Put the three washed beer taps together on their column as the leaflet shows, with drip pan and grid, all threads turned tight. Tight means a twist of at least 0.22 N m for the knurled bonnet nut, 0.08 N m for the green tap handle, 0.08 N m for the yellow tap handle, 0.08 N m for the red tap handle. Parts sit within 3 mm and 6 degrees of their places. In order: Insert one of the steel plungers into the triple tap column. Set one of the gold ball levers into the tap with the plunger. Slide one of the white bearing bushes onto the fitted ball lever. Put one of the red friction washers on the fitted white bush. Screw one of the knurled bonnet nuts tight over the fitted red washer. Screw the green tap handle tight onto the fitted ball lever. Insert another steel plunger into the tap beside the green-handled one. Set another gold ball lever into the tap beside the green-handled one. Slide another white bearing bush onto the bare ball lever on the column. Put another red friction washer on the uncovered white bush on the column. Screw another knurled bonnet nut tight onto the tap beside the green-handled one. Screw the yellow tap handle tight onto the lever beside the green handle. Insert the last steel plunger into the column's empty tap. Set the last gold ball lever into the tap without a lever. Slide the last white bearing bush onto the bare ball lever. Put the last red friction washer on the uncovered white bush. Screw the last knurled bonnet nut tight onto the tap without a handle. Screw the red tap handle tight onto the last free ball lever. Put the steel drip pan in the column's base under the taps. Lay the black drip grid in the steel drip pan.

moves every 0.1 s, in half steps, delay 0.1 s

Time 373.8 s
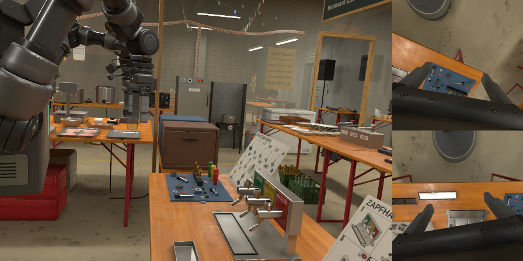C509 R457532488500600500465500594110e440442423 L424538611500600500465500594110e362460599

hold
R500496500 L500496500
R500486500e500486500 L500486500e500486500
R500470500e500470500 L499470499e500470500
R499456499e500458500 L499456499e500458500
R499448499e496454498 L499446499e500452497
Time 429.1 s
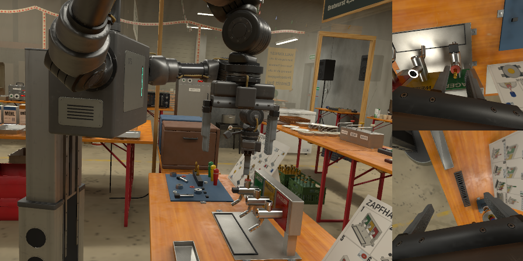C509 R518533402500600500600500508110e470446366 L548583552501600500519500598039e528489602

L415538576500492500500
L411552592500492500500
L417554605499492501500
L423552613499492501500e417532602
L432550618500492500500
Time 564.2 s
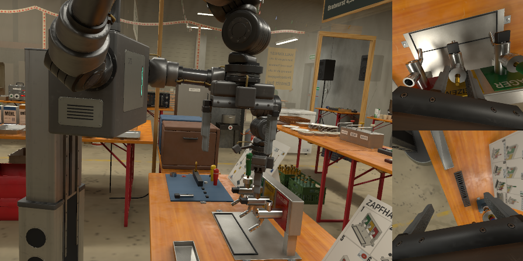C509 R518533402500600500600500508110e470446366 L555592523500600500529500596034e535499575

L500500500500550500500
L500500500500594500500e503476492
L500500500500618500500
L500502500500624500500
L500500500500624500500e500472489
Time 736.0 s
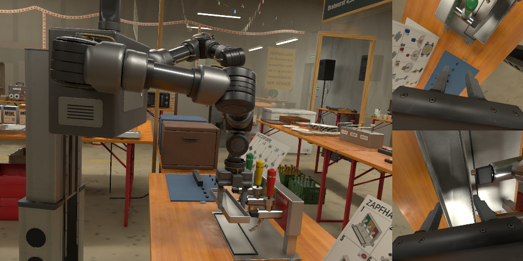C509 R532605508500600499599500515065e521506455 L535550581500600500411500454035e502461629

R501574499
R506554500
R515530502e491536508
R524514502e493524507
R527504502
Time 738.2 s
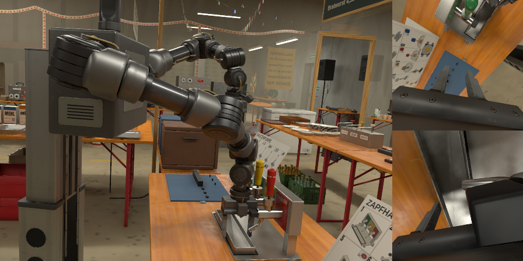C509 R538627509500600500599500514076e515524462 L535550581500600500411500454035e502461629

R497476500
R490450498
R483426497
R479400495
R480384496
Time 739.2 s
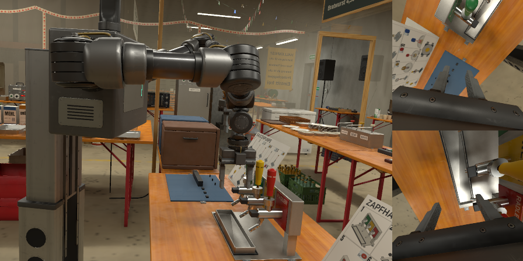C509 R533582508501600500599499514076e522492453 L535550581500600500411500454035e502462629

R500380500e483396494
R501410499e482416498
R500442500
R501470501
hold
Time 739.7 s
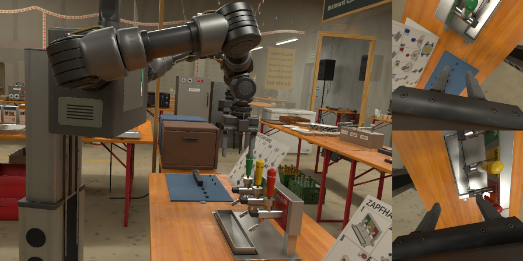C509 R533558508500600500599500514076e518469452 L534550581500600500411500454035e502461629

hold
hold
R498504480500504500500
R497512459503512500460
R496524425503522500460
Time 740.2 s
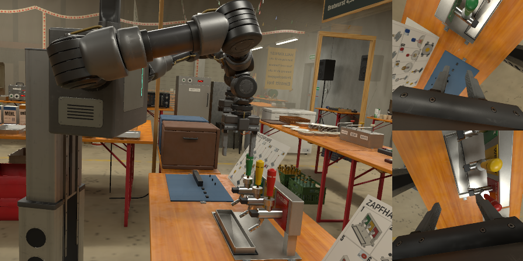C509 R533558506500600500599500512076e518468451 L535550581500600500411500454035e502461629

R494532396504530502460
R493536378506536500500
R492540371506538500500
R492540371504540499460
R490540372504540499470
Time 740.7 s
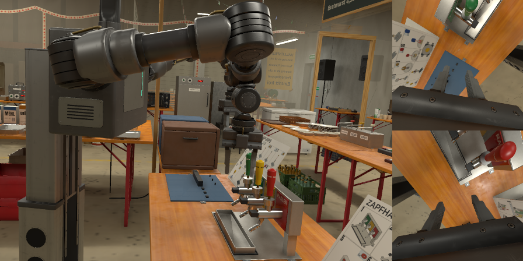C509 R531567478501600505598500483052e521475422 L535550581500600500411500454035e502461629

R490540375504538499500
R492540371504538499500e455530375
R492540371504538499500e446526384
R493540370504540499500
R492540371503540497500
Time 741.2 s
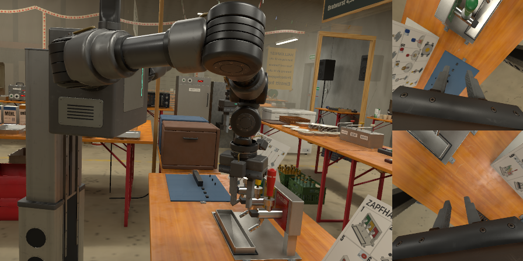C509 R529578444505600508586500450029e511484389 L535550581500600500411500454035e502461629

R493538372503538497500
R493540370503538497500
R493542370503540497500
R493540370503540494500e411522425
R495538371503538494500
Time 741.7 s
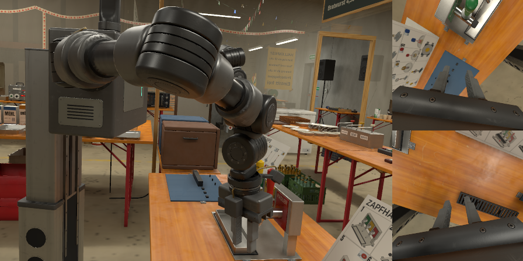C509 R528588411510599509563501423029e490493363 L535550581500600500411500454035e502461629

R493538370502538496500
R492540368502540496500
R493540370502540496500
R493540372500538494500
R494542385500534494500
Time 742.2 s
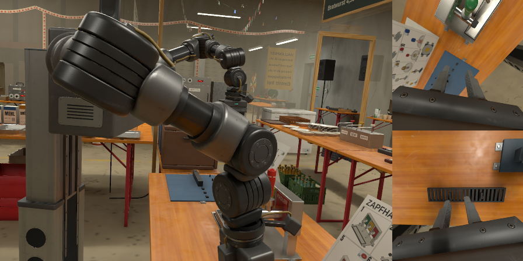C509 R526599377516599506533501406029e469498349 L535550581500600500411500454035e502461629

R495542406500528494500e471514489
R498534439500518497500
R500524470499510499500
R500514492
hold
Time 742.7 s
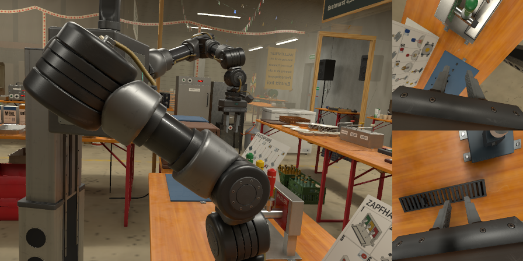C509 R525608359520598503515500401029e463502347 L535550581500600500411500454035e502461629

R500500500
hold
R501500501
R503512503
R503526506
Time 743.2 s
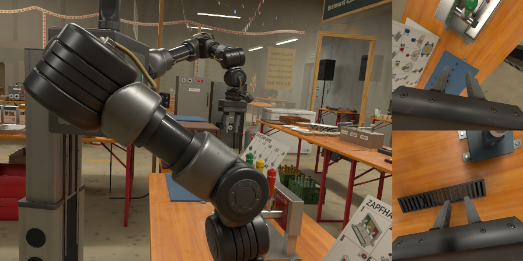C509 R525608359520598503515500401029e463503347 L535550581500600500411500454035e502461629

R503548506
R503562506
R501562501
R500550500
R499534501
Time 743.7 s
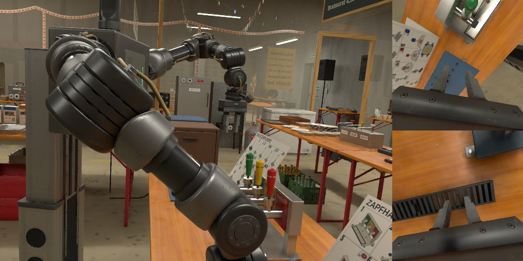C509 R526622360519598503515500401029e467509350 L535550581500600500411500454035e502461629

R499518501
R500506500
R500502500
hold
R500500500500500500470
hold
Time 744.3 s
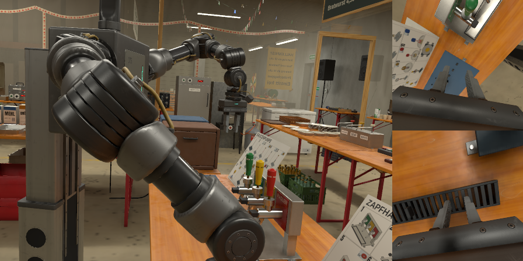C509 R526625360520598503515500401029e469512351 L535550581500600500411500454035e502461629

hold
hold
hold
hold
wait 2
R500488500
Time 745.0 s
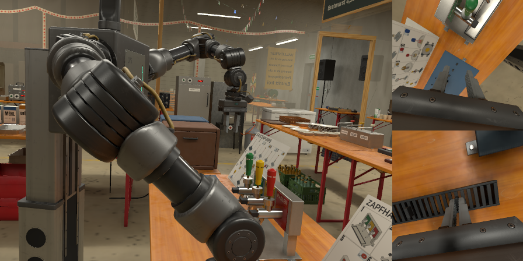C509 R526625360520598503515500401007e469512351 L535550581500600500411500454035e502461629

R500476503
R501462518
R501454542
R504454575e513478502
R505462599e529482511
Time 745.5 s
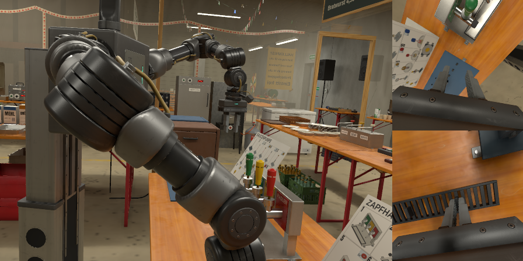C509 R526617366520598503515500401007e467509350 L535550581500600500411500454035e502461629

R506468615
R506470620
R506470623
R504470622
R504472622e575494551
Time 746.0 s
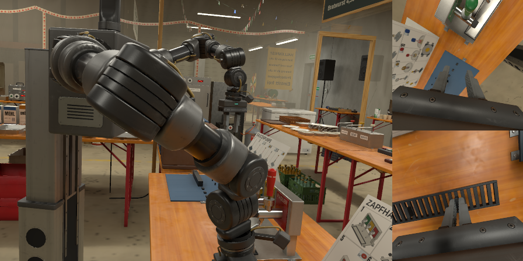C509 R528609396520598503515500401007e478506355 L535550581500600500411500454035e502461629

R506470623e581490561
R504470622e582492571
R506470623e582494579
R504472622e582492591
R507470622e579490602
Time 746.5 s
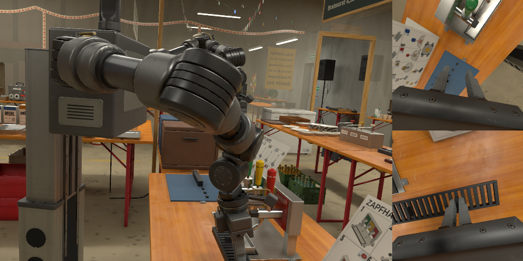C509 R529602427520598503515500401007e498505371 L535550581500600500411500454035e502461629

R506470623e574486612
R504470622
R504470622
R506470620
R504470622e540474624
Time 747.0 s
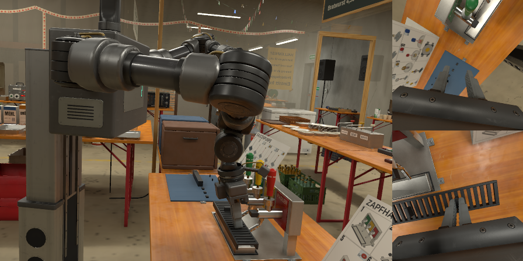C509 R530594459520598503515500401007e516501399 L535550581500600500411500454035e502461629

R504470622e534456630
R504470622e522458630
R506470620e511472623
R504474616
R504482603
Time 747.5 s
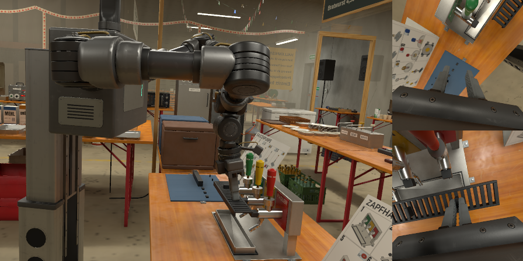C509 R532586491520598502515499401007e524493432 L535550581500600500411500454035e502461629

R503500577
R503518550
R501526521
R500524506
R499514499
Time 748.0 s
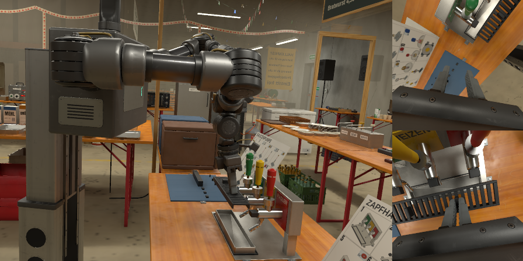C509 R532589506520598502515500401007e523495449 L535550581500600500411500454035e502461629

hold
hold
hold
R503510503
R504526504
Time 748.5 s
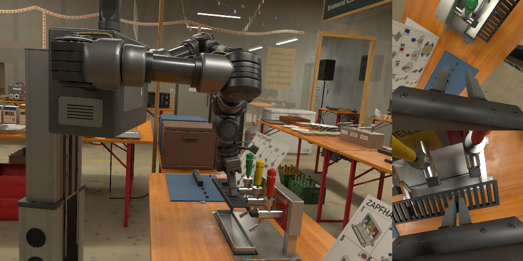C509 R532590506520598503515500401007e523497449 L535550581500600500411500454035e502461629

R504548504
R504566504
R504580504
R501586501
R500574500
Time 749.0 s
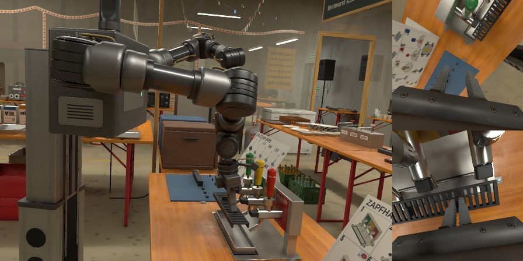C509 R533606507519598502515500401007e522507451 L535550581500600500411500454035e502461629

R503556500
R513532502
R521516502
R523506504
R518504502503500500500
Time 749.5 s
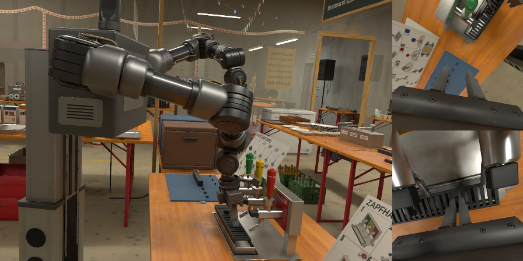C509 R536617507520598503515500401007e519517453 L535550581500600500411500454035e502461629

R508506500
R503508497506500500500
R500506494
R502506493
R502506496500500500500
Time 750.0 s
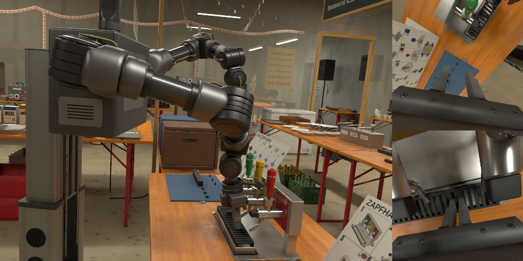C509 R538619507519598505515503401007e519518452 L535550581500600500411500454035e502461629

R500506497497500500500
R499510501496500498500
R497514503
R499516501
R501512499500500500500
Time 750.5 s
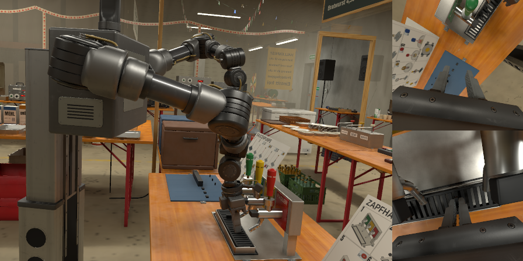C509 R538622507520598503515500401007e519520453 L535550581500600500411500454035e502461629

R500506500
hold
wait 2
R500500500499500501517
hold
hold
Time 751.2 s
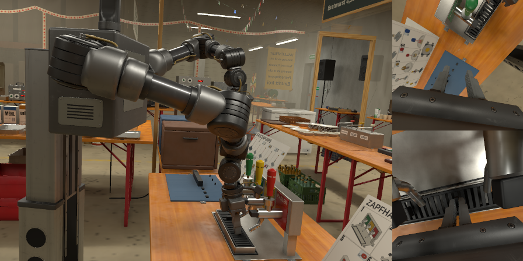C509 R539623507520598503515500401007e518521454 L535550581500600500411500454035e502461629

hold
R499496499
R497488500
R497478500
R490456498
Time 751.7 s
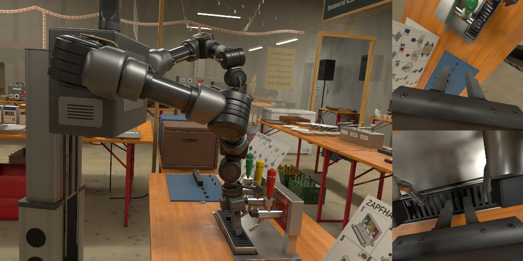C509 R538622507519598503515500401024e518520454 L535550581500600500411500454035e502461629

R485430495500500503500
R480406496500500508500
R477390496498500510500
R480382496497500511500
R487376498498500513540e509404492
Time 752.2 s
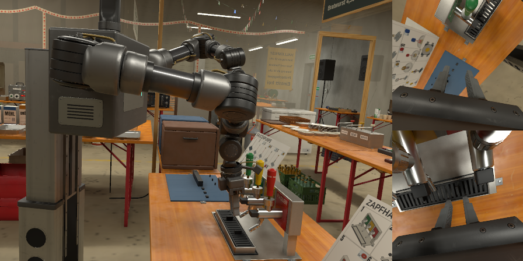C509 R534603506516599503515500401024e522507450 L535550581500600500411500454035e502461629

R494374500498500515540e500382503
R499374499497500514540e493378504
R501378501498500513540e484382507
R503388500498500513540e481400504
R503414500498500510527
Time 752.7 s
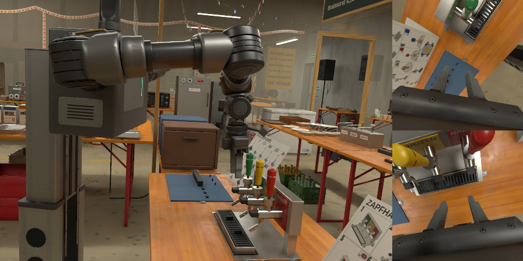C509 R533571506505600501515500401052e521479449 L535550581500600500411500454035e502461629

R503442500498500507500
R501472501
hold
hold
hold
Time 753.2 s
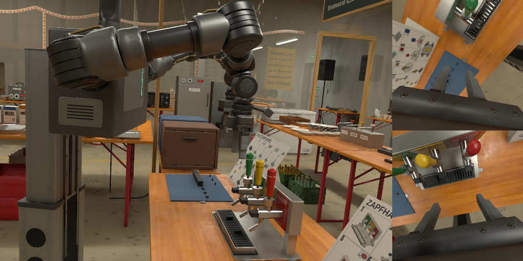C509 R533558506500600500515500401079e519469449 L535550581500600500411500454035e502461629

hold
hold
hold
hold
hold
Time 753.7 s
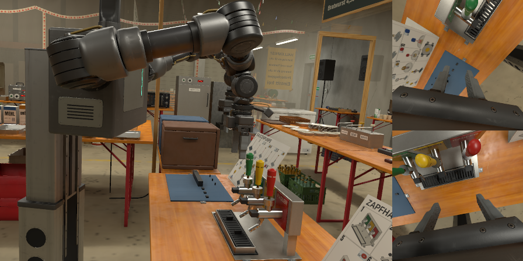C509 R533558506500600500515500401079e519469450 L535550581500600500411500454035e502461629

hold
hold
hold
hold
hold
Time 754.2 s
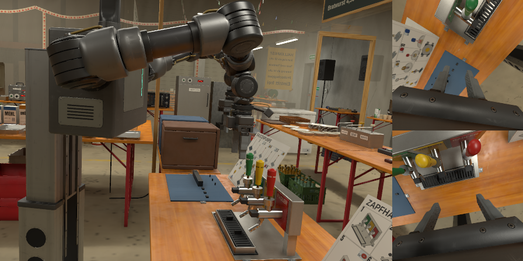C509 R533558506500600500515500401079e519469450 L535550581500600500411500454035e502461629

done
